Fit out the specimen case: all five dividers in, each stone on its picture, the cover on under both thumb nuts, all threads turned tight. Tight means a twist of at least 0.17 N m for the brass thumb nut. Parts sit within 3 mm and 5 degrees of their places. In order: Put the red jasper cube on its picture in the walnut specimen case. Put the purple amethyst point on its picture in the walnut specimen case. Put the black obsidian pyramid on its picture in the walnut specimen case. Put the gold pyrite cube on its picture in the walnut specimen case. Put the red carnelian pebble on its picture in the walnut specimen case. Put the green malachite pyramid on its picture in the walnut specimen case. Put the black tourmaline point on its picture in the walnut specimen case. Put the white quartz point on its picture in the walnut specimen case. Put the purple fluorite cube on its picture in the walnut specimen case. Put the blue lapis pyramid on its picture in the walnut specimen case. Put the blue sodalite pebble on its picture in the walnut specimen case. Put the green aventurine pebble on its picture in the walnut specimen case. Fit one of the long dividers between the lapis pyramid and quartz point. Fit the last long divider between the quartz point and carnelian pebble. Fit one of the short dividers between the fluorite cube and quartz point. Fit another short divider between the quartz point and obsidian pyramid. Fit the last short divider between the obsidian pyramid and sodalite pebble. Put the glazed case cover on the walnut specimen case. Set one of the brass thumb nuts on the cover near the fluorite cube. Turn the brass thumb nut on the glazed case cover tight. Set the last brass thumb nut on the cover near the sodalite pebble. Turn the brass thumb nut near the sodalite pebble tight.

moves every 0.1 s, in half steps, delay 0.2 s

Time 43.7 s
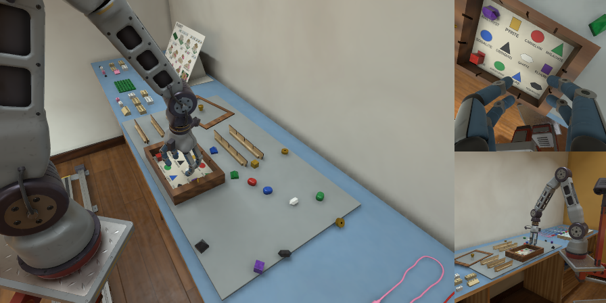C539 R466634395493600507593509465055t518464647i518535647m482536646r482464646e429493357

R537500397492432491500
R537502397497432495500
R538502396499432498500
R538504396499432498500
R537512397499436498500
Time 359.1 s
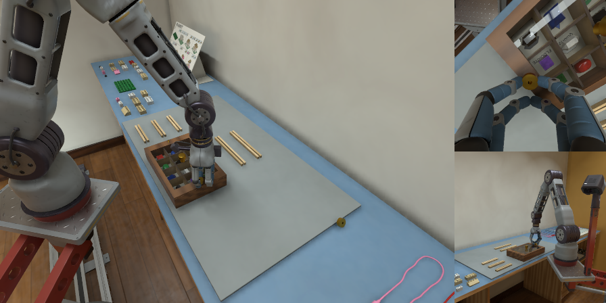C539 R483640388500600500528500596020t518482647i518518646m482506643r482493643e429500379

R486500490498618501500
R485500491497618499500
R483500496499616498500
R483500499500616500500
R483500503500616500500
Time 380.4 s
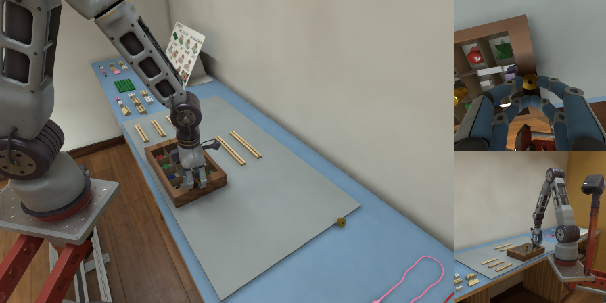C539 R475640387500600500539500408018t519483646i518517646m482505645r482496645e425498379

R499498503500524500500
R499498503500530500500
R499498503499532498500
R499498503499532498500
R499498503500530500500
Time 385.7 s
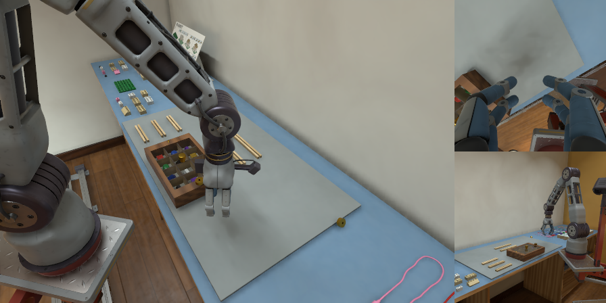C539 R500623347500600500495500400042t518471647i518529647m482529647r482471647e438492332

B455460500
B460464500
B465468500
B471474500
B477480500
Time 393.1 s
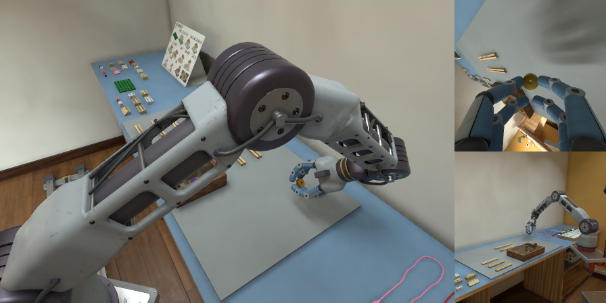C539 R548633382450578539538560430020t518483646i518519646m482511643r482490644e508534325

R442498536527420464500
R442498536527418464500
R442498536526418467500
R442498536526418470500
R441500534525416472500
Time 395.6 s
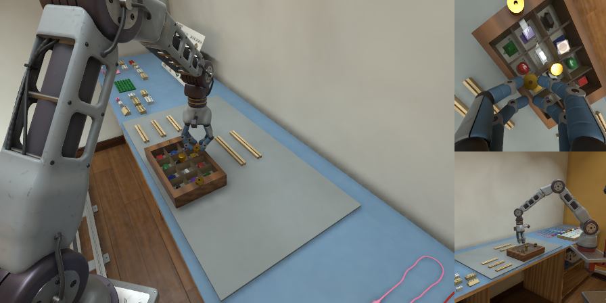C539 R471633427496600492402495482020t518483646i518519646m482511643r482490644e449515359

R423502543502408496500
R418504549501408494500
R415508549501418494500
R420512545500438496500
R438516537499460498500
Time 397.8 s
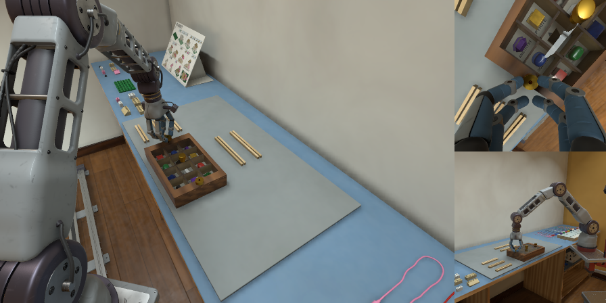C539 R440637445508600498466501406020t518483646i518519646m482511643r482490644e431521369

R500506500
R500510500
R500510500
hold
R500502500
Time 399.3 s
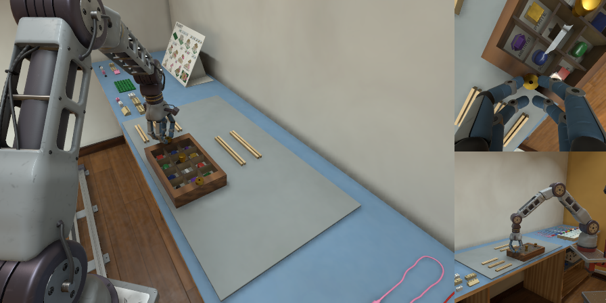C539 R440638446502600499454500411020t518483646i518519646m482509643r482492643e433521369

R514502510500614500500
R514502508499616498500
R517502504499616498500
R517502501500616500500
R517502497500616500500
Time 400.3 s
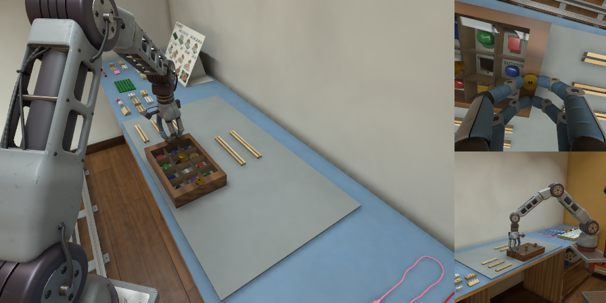C539 R448639445500600500446500584019t518483646i518519646m482507642r482493642e437522369

R501502483500616500500
R497502483499616498500
R493502485499616498500
R492502486499616498500
R488502489499616498500
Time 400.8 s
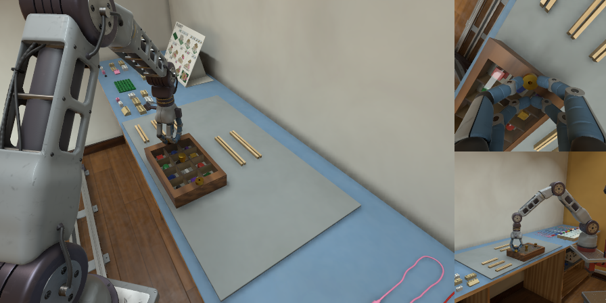C539 R447639441500600500549500587019t518482646i518518646m482507642r482493642e437519367

R485502491499618498500
R482502495499618498500
R483502499499616498500
R483502503499616498500
R483502506500616500500
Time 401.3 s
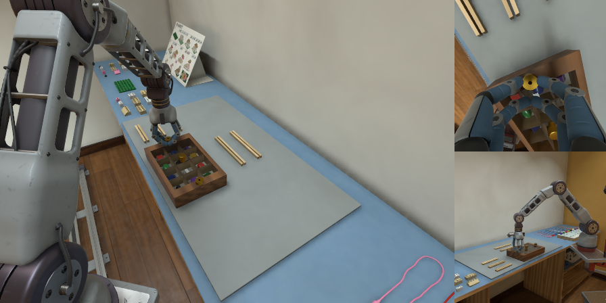C539 R444639439500600500600500497019t518482646i518518646m482507643r482493642e435518366

R485502510500616500500
R487502513499614498500
R491502513499602498500
R493502511500584500500
R497502507500550500500
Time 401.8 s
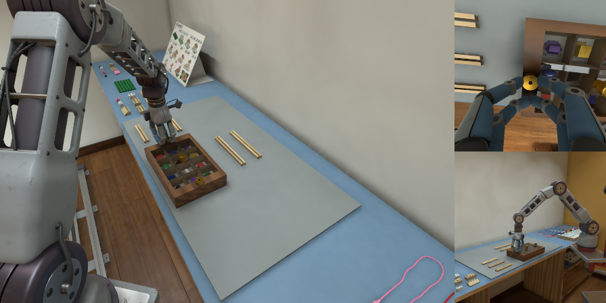C539 R440639442500600500541500409019t518483646i518519646m482507642r482493642e434519367

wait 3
Rt500505499i500492498m500499500r500501500
Rt500499500i500499500m500499500r500501500
Ri500501500m500501500r500499500
hold
Rt500499500i500501500m500502500r500498500
hold
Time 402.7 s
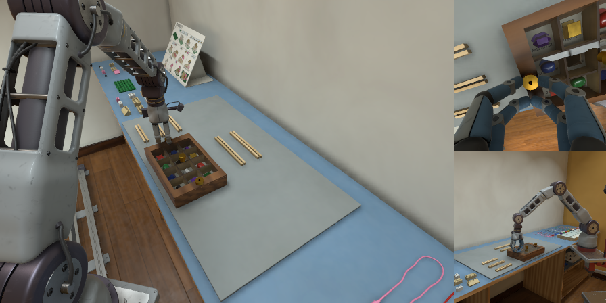C539 R440639442500600500528500404023t518481646i518520647m482508643r482493642e433519367

Rt500495500i500505500m500506501r500494501
Rt500494500i500506500m500512502r500488503
Ri500505500m500513503r500487503
Rt500498500i500501500m500510502r500489503
Rm500506502
Rr500496501
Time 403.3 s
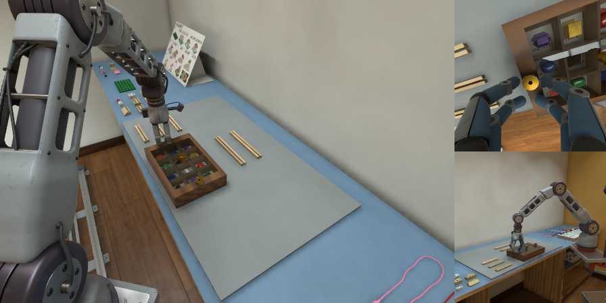C539 R440639442500600500528500404035t518475646i518526647m482521645r482479645e434519367

Rm500502501
R500498500
Rm500501500
hold
hold
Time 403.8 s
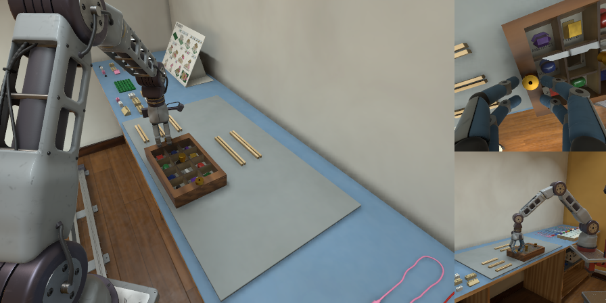C539 R440639442500600500528500404034t518475646i518525647m482524647r482476646e433519367

R502500496500472500500
R505500492500442500500
R507500489500414500500
R509500487501396502500
R512500490501388502500
R515498493500386500500
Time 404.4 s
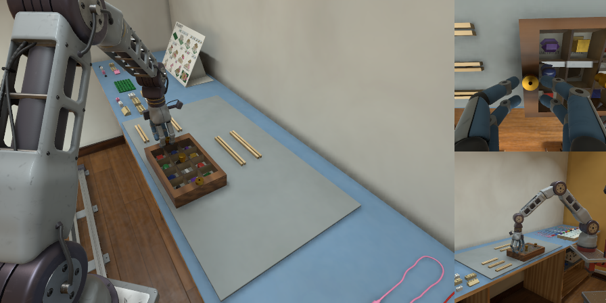C539 R441639440500600500577500436034t518475646i518525647m482525647r482476646e434518366

R515500498500386500500
R516500499500386500500
R518500503500386500500
R516500507501386502500
R513502509499386503500
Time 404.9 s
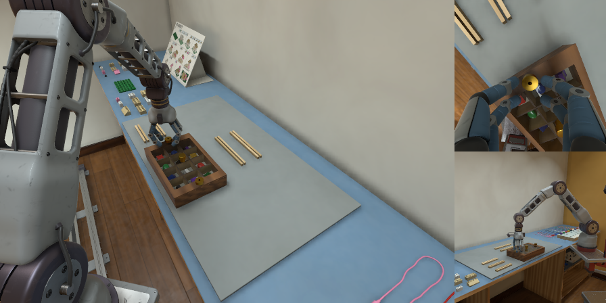C539 R445639440501600500593499536034t518475646i518525647m482525647r482476646e436518366

R510500512500386500500
R508500514500386500500
R505500516501386502500
R502500515501386502500
R499500517500386500500
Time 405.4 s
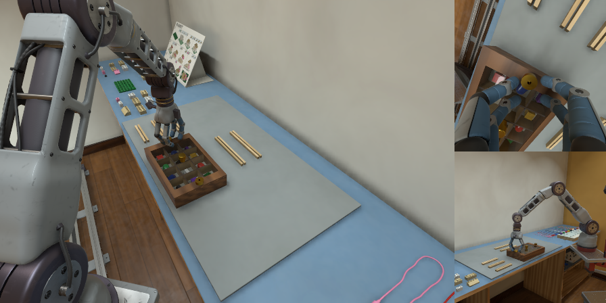C539 R448639443500600500514500599034t518475646i518525647m482525647r482476646e438520368

R496500517500386500500
R492500514501386502500
R489500512501386502500
R485502510500386500500
R484500505500386500500
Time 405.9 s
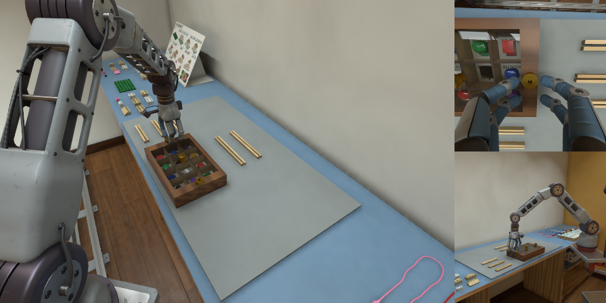C539 R447638447500600500427500569034t518475646i518525647m482525647r482476646e437522370

R483498503501386502500
R484500501501386502500
R485500498500386500500
R486500492500386500500
R486500490501388502500
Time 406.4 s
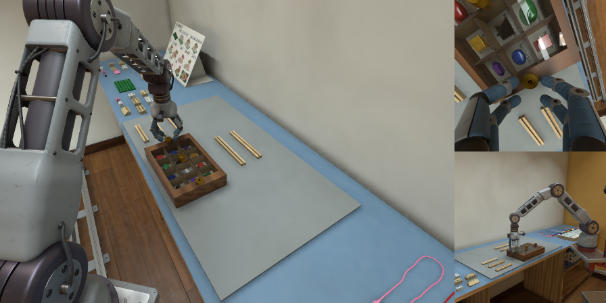C539 R442639448500600500408500460034t518475646i518525647m482525647r482476646e435523370

R491500489501400502500
R495500492500418500500
R497500495500452500500
hold
hold
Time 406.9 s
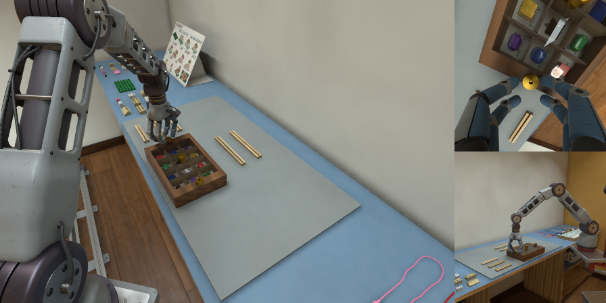C539 R440639445500600500463500407034t518475646i518525647m482525647r482476646e434521369

hold
R499502498500502500500t500503500i500496500m500497500r500503500
R497502499500506500500t500507500i500495500m500495500r500506500
R498502501500508500500t500509500i500495500m500495500
R501502502500514500500t500505500i500495500m500495500
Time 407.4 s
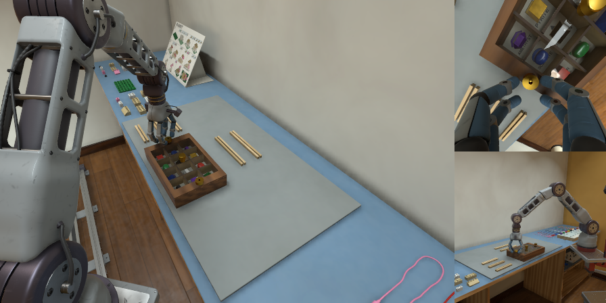C539 R440639445500600500464500407029t518478646i518522647m482523647r482478646e434521369

R502500503500532500500t501500500i500495500m500495500r500504500
R504500507500552500500t500501500i500499500m500499500r500501500
R508500509500580500500t500506498i500494498m500495498r500505498
R512500511499602498500t500511496i500489495m500490496r500510496
R515502509499612498500t500512495i500485494m500487495r500513495
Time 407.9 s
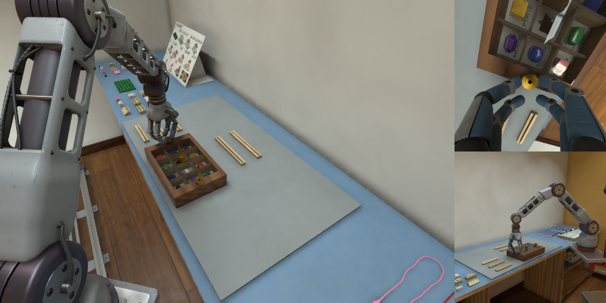C539 R441639447500600500423500436022t518481647i518519647m482516646r482484645e434522370

R516500507500616500500
R515498502500616500500t500511496i500485495
R516500499499616498500
R516500495499616498500
R514500492500616500500
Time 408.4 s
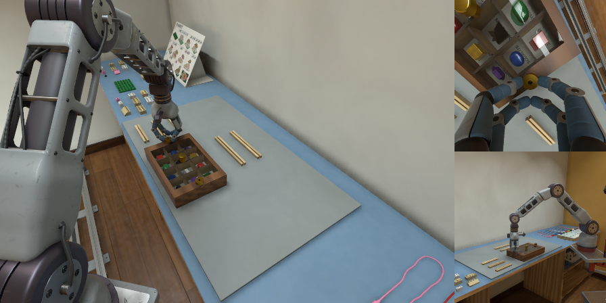C539 R445639448500600500404500526020t518482646i518518646m482507642r482493642e436523371

R512500490500616500500
R510500486499616498500
R507500484499616498500
R502500485500616500500
R499500484500616500500
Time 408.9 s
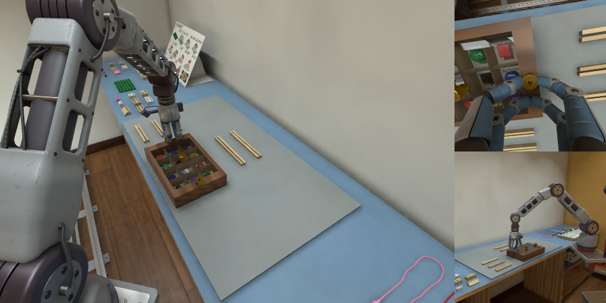C539 R448639444500600500477500597020t518482646i518518646m482507642r482493642e438521369

R495500484499616498500
R492500486499618498500
R490500488499618498500
R486500490499616498500
R484500493501616497500
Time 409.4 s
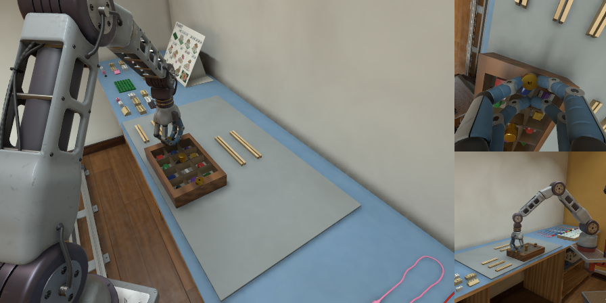C539 R446639440500600499582500557020t518482647i518518646m482507642r482493642e437519366

R482500497501616497500
R482500502500616500500
R484500505500616500500
R484500508500616500500
R486500511499616498500
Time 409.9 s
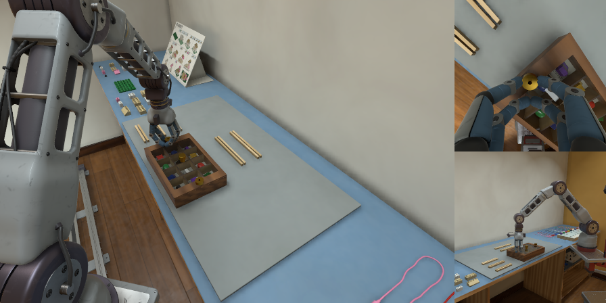C539 R442639439500600500589500455020t518482646i518518646m482507642r482493642e435518366

R490500514499614498500
R492500514499602498500
R496500512500582500500
R497500507500548500500
R499500503500518500500
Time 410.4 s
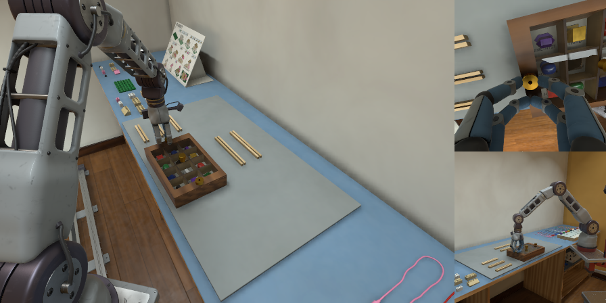C539 R439639443500600500520500402020t518482646i518519647m482507642r482493642e433520368

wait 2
Rt500509497i500489496m500498499r500502500
Rt500503499i500496499m500499500r500501500
Rt500499500i500501500m500501500r500499500
hold
Rt500499500m500501500r500499500
Rt500499500i500501500m500501500r500499500
Rt500497500i500503500m500503500r500497500
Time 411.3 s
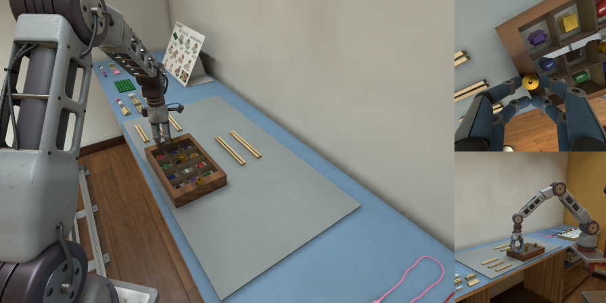C539 R439639443500600500517500401026t518480647i518521647m482509643r482492642e433520368

Rt500494500i500506500m500511502r500490502
Rt500495500i500505500m500513503r500487503
Ri500502500m500512503r500488503
Rm500508502r500491502
hold
Rm500503501r500497501
hold
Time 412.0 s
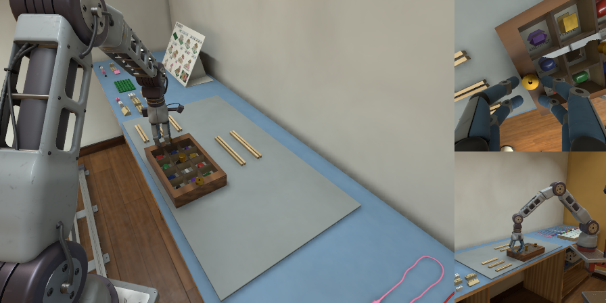C539 R439639443500600500517500401035t518475647i518525647m482523646r482477646e433520368

hold
R502498496500472500500
R504498491500440500500
R506500487500412500500
R510502486501394502500
R514500489501386502500
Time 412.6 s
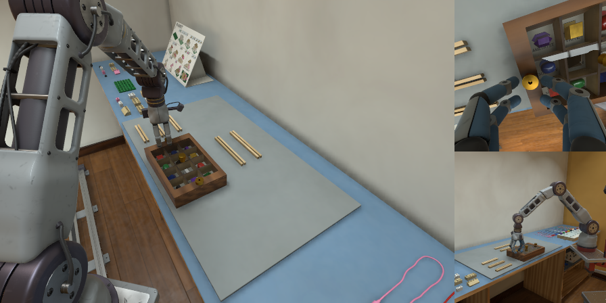C539 R440639441500600500545500411034t518475647i518525647m482525647r482475646e434519367

R515498490501384502500
R516500495500384500500
R518500498500384500500
R518500503501384502500
R516500507501384502500
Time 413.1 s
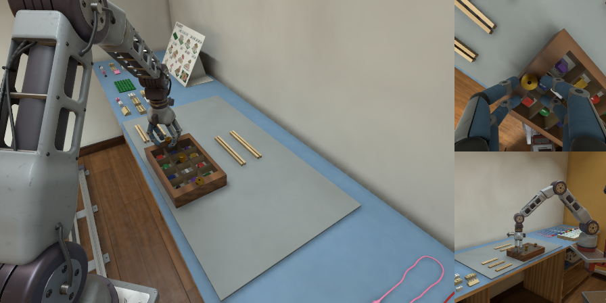C539 R444639439500600500600500507034t518475647i518525647m482525647r482475646e436518366

R514500510501382502500
R512500511500382500500
R510500512500384500500
R506500517500384500500
R503500520501384502500
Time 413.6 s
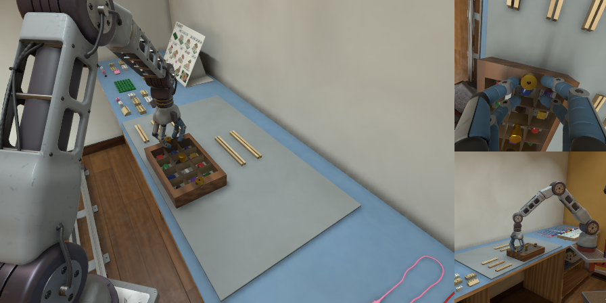C539 R448639441500600500550500587034t518475647i518525647m482525647r482475646e438520367

R499502517501384502500
R496500517501384502500
R491500515500384500500
R487500513500384500500
R485500510500384500500
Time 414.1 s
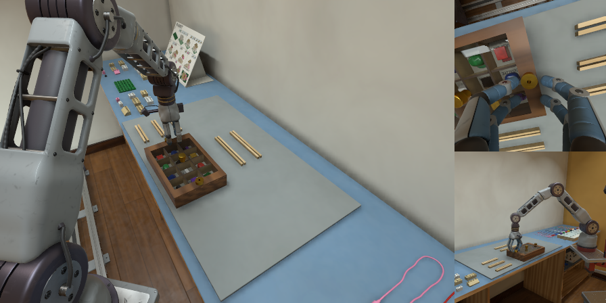C539 R448639446500600500447500585034t518475647i518525647m482525647r482475646e437522370

R484500508501384502500
R482500504501384502500
R483500499501384502500
R483500496500384500500
R486500492500384500500
